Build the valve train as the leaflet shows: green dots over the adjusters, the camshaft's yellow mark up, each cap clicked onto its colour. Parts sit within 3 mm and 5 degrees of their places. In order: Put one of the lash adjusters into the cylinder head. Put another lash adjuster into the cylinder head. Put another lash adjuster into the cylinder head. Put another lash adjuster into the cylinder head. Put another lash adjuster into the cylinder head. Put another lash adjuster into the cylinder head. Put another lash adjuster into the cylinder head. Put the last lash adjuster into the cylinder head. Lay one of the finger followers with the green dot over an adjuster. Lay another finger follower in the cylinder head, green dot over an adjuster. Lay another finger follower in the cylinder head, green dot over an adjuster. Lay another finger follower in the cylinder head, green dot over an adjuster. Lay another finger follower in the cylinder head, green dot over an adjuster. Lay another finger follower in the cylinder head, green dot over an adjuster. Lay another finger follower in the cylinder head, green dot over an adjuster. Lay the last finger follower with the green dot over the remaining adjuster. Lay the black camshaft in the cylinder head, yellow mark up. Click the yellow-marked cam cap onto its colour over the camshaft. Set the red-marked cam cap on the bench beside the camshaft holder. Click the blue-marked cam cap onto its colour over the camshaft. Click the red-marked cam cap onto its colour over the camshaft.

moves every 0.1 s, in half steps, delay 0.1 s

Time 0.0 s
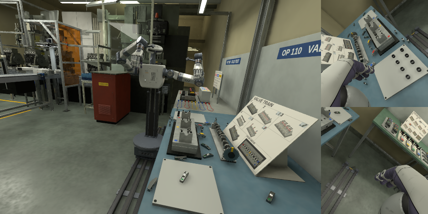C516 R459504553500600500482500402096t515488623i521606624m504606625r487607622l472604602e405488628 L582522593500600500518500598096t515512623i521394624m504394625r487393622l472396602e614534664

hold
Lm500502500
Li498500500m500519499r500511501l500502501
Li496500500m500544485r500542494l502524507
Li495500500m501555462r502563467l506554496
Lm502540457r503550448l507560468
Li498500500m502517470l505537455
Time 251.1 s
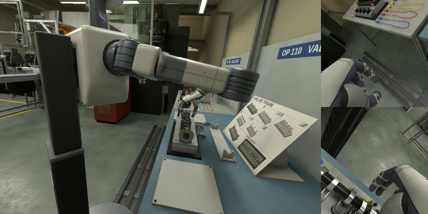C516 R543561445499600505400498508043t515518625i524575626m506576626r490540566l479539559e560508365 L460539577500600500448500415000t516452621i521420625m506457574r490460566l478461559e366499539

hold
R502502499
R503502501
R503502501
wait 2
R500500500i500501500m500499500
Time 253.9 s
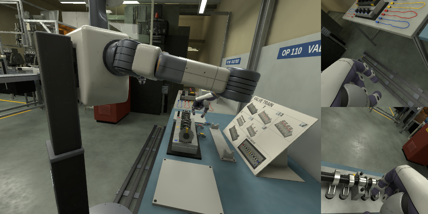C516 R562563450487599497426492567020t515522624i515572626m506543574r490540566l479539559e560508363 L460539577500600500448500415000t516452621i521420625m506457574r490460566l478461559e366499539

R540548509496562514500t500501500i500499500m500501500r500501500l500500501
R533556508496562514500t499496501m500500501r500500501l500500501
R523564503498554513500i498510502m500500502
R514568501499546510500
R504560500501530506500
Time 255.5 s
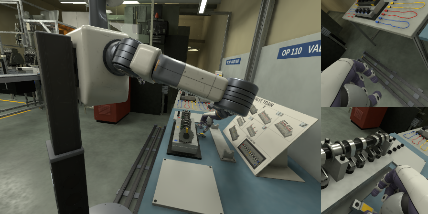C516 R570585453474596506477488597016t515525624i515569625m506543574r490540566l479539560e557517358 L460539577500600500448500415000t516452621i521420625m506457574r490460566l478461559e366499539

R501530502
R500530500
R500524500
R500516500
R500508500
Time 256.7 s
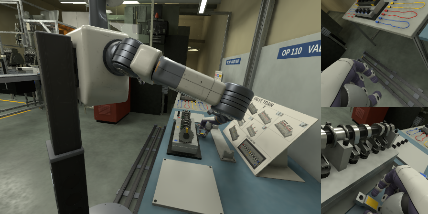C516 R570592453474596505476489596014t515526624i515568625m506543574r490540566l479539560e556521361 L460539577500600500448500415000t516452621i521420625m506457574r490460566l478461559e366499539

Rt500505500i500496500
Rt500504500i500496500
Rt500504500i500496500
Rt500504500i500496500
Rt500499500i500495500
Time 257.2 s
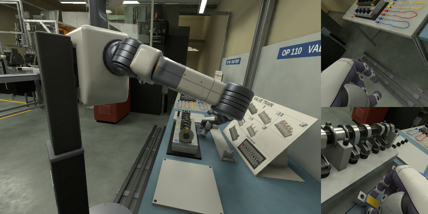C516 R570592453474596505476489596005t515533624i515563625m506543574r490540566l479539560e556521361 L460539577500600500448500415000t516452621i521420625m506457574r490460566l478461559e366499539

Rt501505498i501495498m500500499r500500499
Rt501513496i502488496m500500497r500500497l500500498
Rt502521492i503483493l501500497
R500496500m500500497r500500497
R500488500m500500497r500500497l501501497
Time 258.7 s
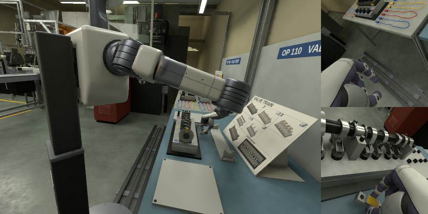C516 R574588452494600499435497576002t515535624i516560625m506545563r490541556l478541551e559518369 L460539577500600500448500415000t516452621i521420625m506457574r490460566l478461559e366499539

R511506498503474489500t503519493m500500499r500502499l500501500
R506512499503486494500
R502512499501494497500
R500512500
hold
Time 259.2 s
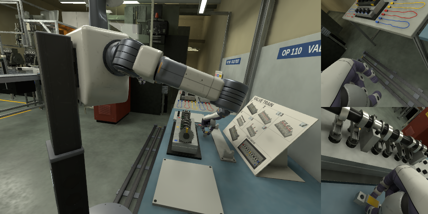C516 R576590452500600500423500564002t515535624i516560625m506545562r490543556l478542551e558519372 L460539577500600500448500415000t516452621i521420625m506457574r490460566l478461559e366499539

R500504500500500500500
hold
hold
R504506495508502505500
R506512494515504510500e497510490
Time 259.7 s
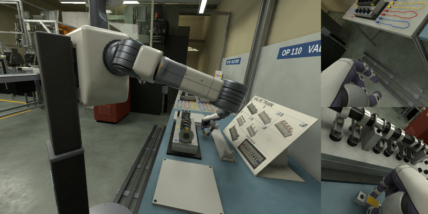C516 R576590452499600501423499564002t515535624i516560625m506545562r490543556l478542551e558519372 L460539577500600500448500415000t516452621i521420625m506457574r490460566l478461559e366499539

R506516494
R502514499508500505500
R498514501
R498510501
hold
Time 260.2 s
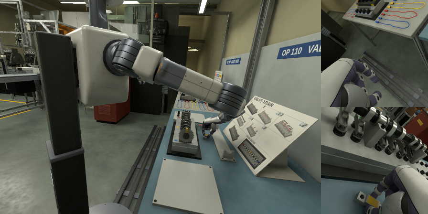C516 R577594451495600508424491565002t515535624i516560625m506545562r490543556l478542551e558521372 L460539577500600500448500415000t516452621i521420625m506457574r490460566l478461559e366499539

R502502499
R500502500
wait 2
Rt501510497i501491497
Rt500501500i500500501
Rt500498500i500502500
Rt500496500i500504500
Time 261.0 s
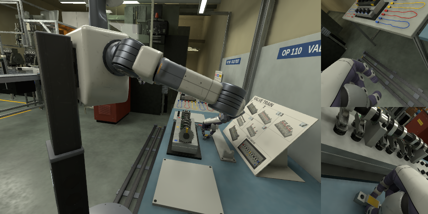C516 R577594451495600508424491565004t515534624i515562626m506545562r490543556l478542551e557522372 L460539577500600500448500415000t516452621i521420625m506457574r490460566l478461559e366499539

Rt500492500i500507499m500500502r500499502l500499501
Rt500492500i499507500m500499507r500496503l501498505
Ri499503500m500499506r500499505l500499503
Rm500500506r500499503l501499505
R500496500m500501504r500501505l501499504
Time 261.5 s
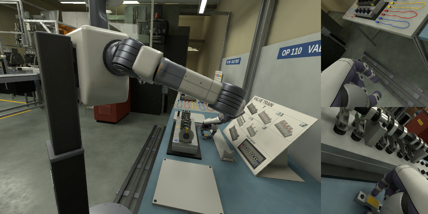C516 R577594451495600508424491565016t515525624i515569625m507544569r490541560l478540555e557522372 L460539577500600500448500415000t516452621i521420625m506457574r490460566l478461559e366499539

R500490500
R502478499m500500502r500501503l500500502
R502468499m500500502r500500502l500500501
R500466500
R498472501m500500502r500499501
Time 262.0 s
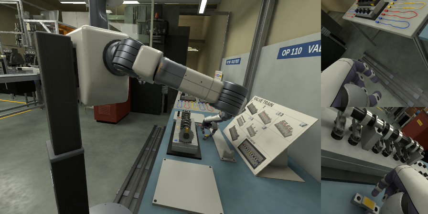C516 R577589451495600508424491565017t515525624i515569625m507544573r490541565l479539559e558519370 L460539577500600500448500415000t516452621i521420625m506457574r490460566l478461559e366499539

R500482500r500499501
hold
hold
hold
R500500500500504500500t500493500i500507500
R500500500498510501500t500481500i500519500
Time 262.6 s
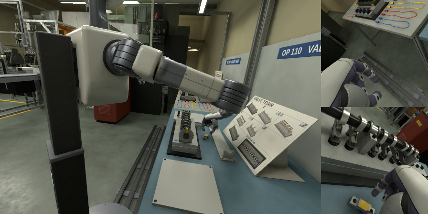C516 R577587451495600508424491565017t515524624i515569625m507544574r490540566l479539559e558518369 L460539577500600500448500415000t516452621i521420625m506457574r490460566l478461559e366499539

R500500500497518499500t500475500i500525500
R500500500499526498500
R498500501499534498500
R499498498499544498500e497486455
R497498499497554499500
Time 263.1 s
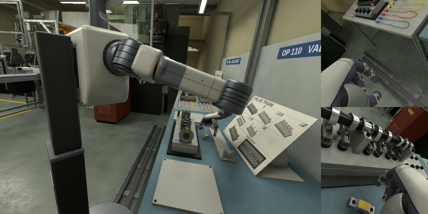C516 R577587451497600507438493578056t515499624i515595625m507544574r490540566l479539559e558517363 L460539577500600500448500415000t516452621i521420625m506457574r490460566l478461559e366499538

R500498500497560499500
R498500501497564499500
R498500501497566499500
R498498501498564501500e500468472
R498498501498562501500
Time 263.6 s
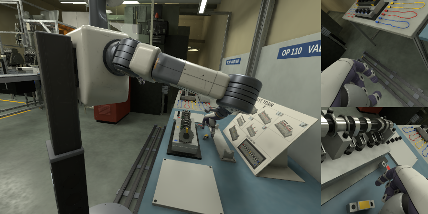C516 R577587451501600504485496599056t515498624i515595625m507544574r490540566l479539559e557512353 L460539577500600500448500415000t516452621i521420625m506457574r490460566l478461559e366499538

R498500501497562502500
R497500502497562502500e496504489
R499500503497562502500
R501500502498564501500
R504500502498560501500
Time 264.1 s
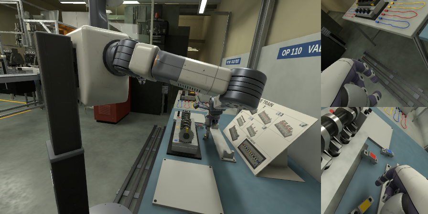C516 R576587451501600501534499594056t515498624i515595625m507544574r490540566l479539559e556512351 L460539577500600500448500415000t516452621i521420625m506457574r490460566l478461559e366499539

R501500502498550501500
R501502502498536501500
R501502502500524500500
R500508500500514500500
R500508500
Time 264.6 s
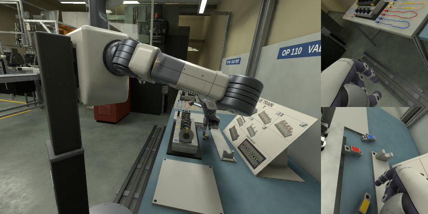C516 R577587452500600500562500579056t515498624i515595625m507544574r490540566l479539559e556515352 L460539577500600500448500415000t516452621i521420625m506457574r490460566l478461559e366499539

R500508500
R500504500
hold
hold
hold
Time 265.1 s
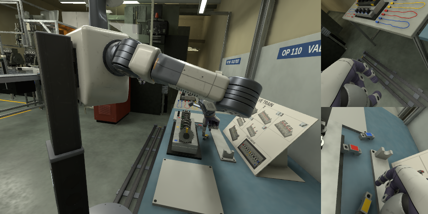C516 R577588452500600500564500577056t515498624i515595625m507544574r490540566l479539559e556516353 L460539577500600500448500415000t516452621i521420625m506457574r490460566l478461559e366499539

R500514500t500507500i500494500
R502528499
R502536499t500507500i500495500
R502532499t500507500i500494500
R500522500t500506500i500494500
R498514501t500506500i500495500
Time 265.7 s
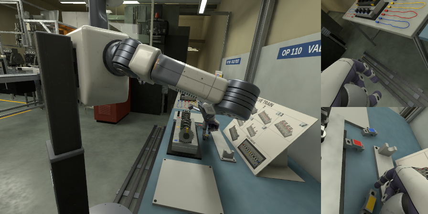C516 R577594451500600500564500577042t515508624i515586625m507544574r490540566l479539559e555519354 L460539577500600500448500415000t516452621i521420625m506457574r490460566l478461559e366499539

R499506503t500505500i500495500
Rt500499500i500495500
Rt501504500i501495500
R500500500t501514499i501487499m500500497r500500498l500500498
R501492497t502523497i502480497r500500497
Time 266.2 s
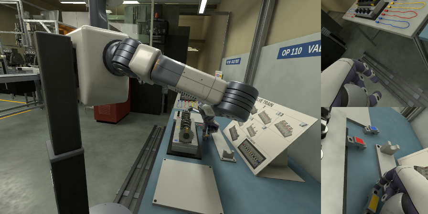C516 R577595452500600500564500577037t515511624i515581625m507544573r490540565l479539559e555519354 L460539577500600500448500415000t516452621i521420625m506457574r490460566l478461559e366499539

R499482498t502524497i502478497m500500497r500500497l501500497
R500468500500490500500t502525496i503476496m500500497r500500497
R498458501500478500500m500500497r500500497l501501498
R500450500500466500500i502476496m500500497r500500497l500501498e506460487
R497444499500458500500m500500497r500500497l500500498e506454487
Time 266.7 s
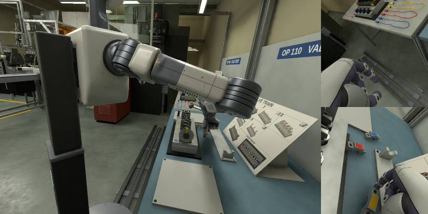C516 R577589452500600500557500582035t515512624i516581625m507544569r490540561l479540555e556516353 L460539577500600500448500415000t516452621i521420625m506457574r490460566l478461559e366499539

R493440500498448501500m500500497l500500498
R490436499498442501500m500500497r500501497l500501498
R487436501501436502500
R484440500501436502500m500501498l500501498
R479444501500434500500m500501498r499501499
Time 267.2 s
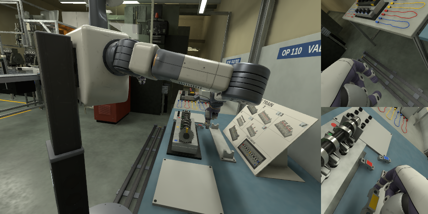C516 R574574452500600500510500599035t515512624i515581625m507544564r490541557l478541552e557505350 L460539577500600500448500415000t516452621i521420625m506457574r490460566l478461559e366499539

R477448500500436500500
R473452502500434500500
R468456500500436500500r500502499
R462460502500434500500
R459466501500436500500
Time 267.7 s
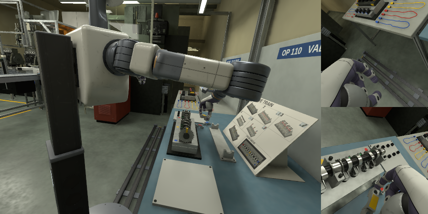C516 R567562452501600500458500591036t515512624i515581625m507545563r490543556l478541551e558505353 L460539577500600500448500415000t516452621i521420625m506457574r490460566l478461559e366499539

R454470501498436501500e511496538
R450474502498436501500e510494536
R444482500498436501500e509498539
R440488501500436500500e508500542
R437494500500438500500
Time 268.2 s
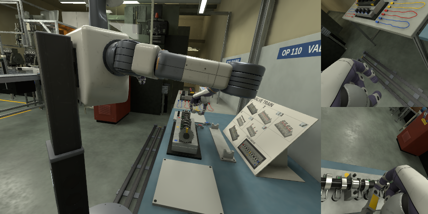C516 R556557452500600500421500561036t515512624i515581625m507545563r490543556l478541551e560504360 L460539577500600500448500415000t516452621i521420625m506457574r490460566l478461559e366499539

R438502502500442500500
R447518501498448501500
R462532502498456501500
R479538501498470501500
R491534501500482500500
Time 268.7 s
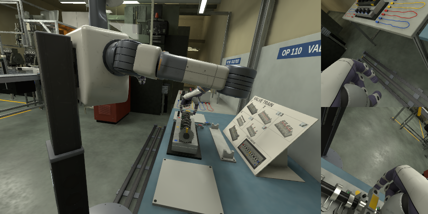C516 R544561452500600500402500520036t515512624i515581625m507545563r490543556l478541551e561507371 L460539577500600500448500415000t516452621i521420625m506457574r490460566l478461559e366499539

R499522498
R499512498500498500500
hold
R500502500
hold
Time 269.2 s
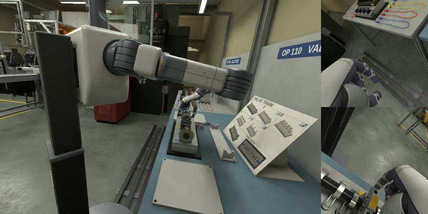C516 R543564452500600500402500517036t515512624i515581625m507545563r490543556l478541551e561509372 L460539577500600500448500415000t516452621i521420625m506457574r490460566l478461559e366499539

hold
R501502502498498501500
R504504502
R502508503
R501512502
R500514500
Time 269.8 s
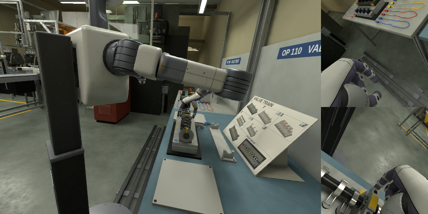C516 R544565452499600499401500517036t515512624i515581625m507545563r490543556l478541551e561509373 L460539577500600500448500415000t516452621i521420625m506457574r490460566l478461559e366499539

R500514500
R500514500e501496502
R500514500e501496502
R500514500e500502504
R500518500
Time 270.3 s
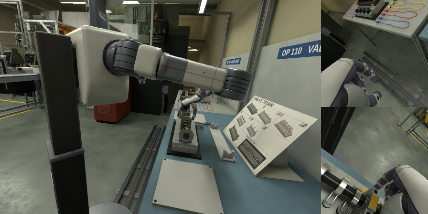C516 R544568453500600500401500517036t515512624i515581625m507545563r490543556l478541551e561509373 L460539577500600500448500415000t516452621i521420625m506457574r490460566l478461559e366499539

R502518499t501524496
hold
R503508501
R503502501
R501498502
R500494500
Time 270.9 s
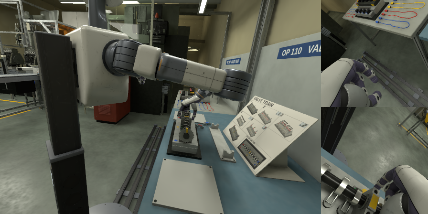C516 R544568452500600500401500516036t515512624i515581625m507545563r490543556l478541551e561510373 L460539577500600500448500415000t516452621i521420625m506457574r490460566l478461559e366499539

R500494500
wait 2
R500498500t500512499i501488499
R500500500t500501500i500500501
Rt500498500i500502500
R500496500t500496500i500504500
R500490500t500491500i500508500m500499503r500499502l500499501
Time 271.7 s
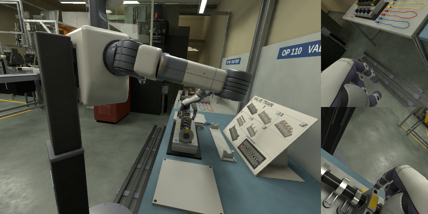C516 R544568452499600500401500517039t515510624i515584626m507545563r490543556l478541551e561510373 L460539577500600500448500415000t516452621i521420625m506457574r490460566l478461559e366499539

R501478502i500508500m500499507r500496503l501497503
R505466504498504501500t500496500i500504500m500498507r500499505l500498505
R512456512498510501500m500500506r500499503
R529464529497522502500i500499500m499500505r500501505l500500502
R545480548495536503500l501500502e503486533
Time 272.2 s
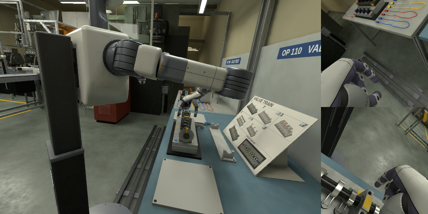C516 R545561454499600499402499521049t515503624i515591626m507543571r490541561l478539556e561507374 L460539577500600500448500415000t516452621i521420625m506457574r490460566l478461559e366499539

R558496563492548507500m500500502
R563504567492556507500r500500502l501500502
R561510564492558507500l500500502
R558512559492560507500
R556516555495560508500r500499501l500500501
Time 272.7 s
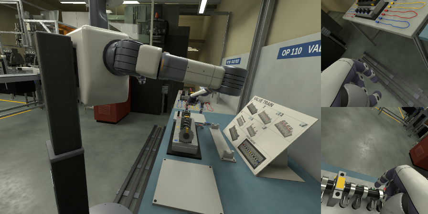C516 R559560468492600494419497558049t515503624i515591626m506544574r490541565l479539558e561507383 L460539577500600500448500415000t516452621i521420625m506457574r490460566l478461559e366499539

R555522554496560509500e497508527
R552532553496560509500e495510524
R551540551496560509500e493514520
R545552545498560508500e494526517
R541564538501558509500e494530513
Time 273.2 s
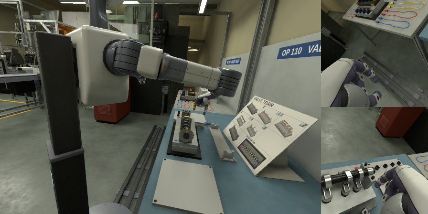C516 R571567481481598496456495590049t515503624i515591626m506544574r490540566l479539559e560511389 L460539577500600500448500415000t516452621i521420625m506457574r490460566l478461559e366499539

R531570528501552509500
R519572517501542506500
R510562508500530504500
R504548502501520502500
R501528502
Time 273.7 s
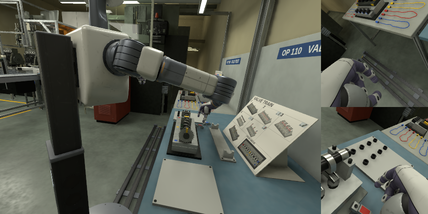C516 R576582486475597504491494599049t515503624i515591626m506544574r490540566l479539559e558518390 L460539577500600500448500415000t516452621i521420625m506457574r490460566l478461559e366499539

R500516500
hold
R500502500
hold
hold
hold
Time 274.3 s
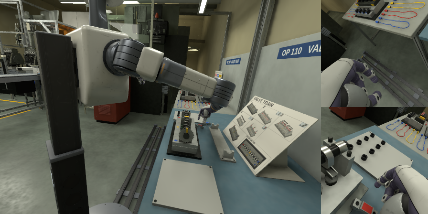C516 R576585486475597505493493600049t515503624i515591626m506544574r490540566l479539559e558519390 L460539577500600500448500415000t516452621i521420625m506457574r490460566l478461559e366499539

Rt500512500i500490500
hold
Rt500511500i500490500
Rt500510500i500489500
Rt500509500i500488500
Rt500508500i500493500
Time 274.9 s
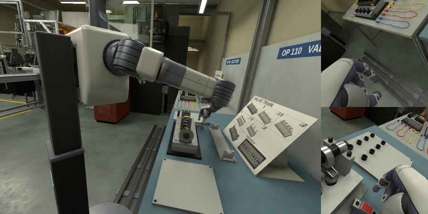C516 R576585486475597505493493600026t515519625i515575626m506544574r490540566l479539559e558519390 L460539577500600500448500415000t516452621i521420625m506457574r490460566l478461559e366499539

Rt500501500i500495499
Rt501508498i502488497m500500498r500500498l500501499
R500506500t500502499i500496499m499500500r499500500l500500501
R501518502t501507499i501493499m500500499r500500499l500500499
R499528503498500501500t500498501i499506501m500500502r500500501l500500501
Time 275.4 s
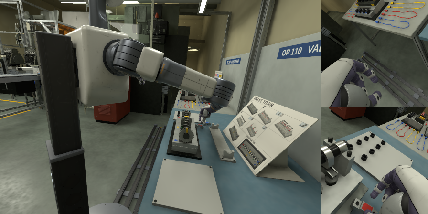C516 R576585486475597505493493600012t515527623i516564624m506543573r490540565l478539559e557520390 L460539577500600500448500415000t516452621i521420625m506457574r490460566l478461559e366499539

R499532503m500500501
R500528500i499506501
R499522498
R500512500
R500508500
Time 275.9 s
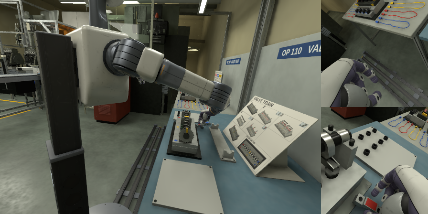C516 R576591487475597504493494600016t515525624i515569625m506543574r490540566l478539560e556523392 L460539577500600500448500415000t516452621i521420625m506457574r490460566l478461559e366499539

hold
hold
hold
Rt500505500i500496500
hold
Rt500505500i500495500
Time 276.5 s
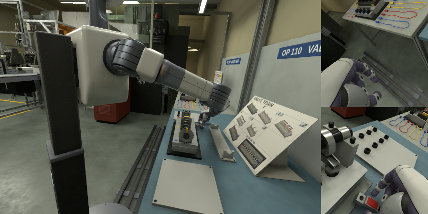C516 R576592487475597504493494600013t515527624i515567625m506543574r490540566l478539560e556523393 L460539577500600500448500415000t516452621i521420625m506457574r490460566l478461559e366499539

Rt500504500i500495500
Rt499504500i500495500
Rt500504500i501495500
Rt500504500i501495500
Rt500504499i500495499
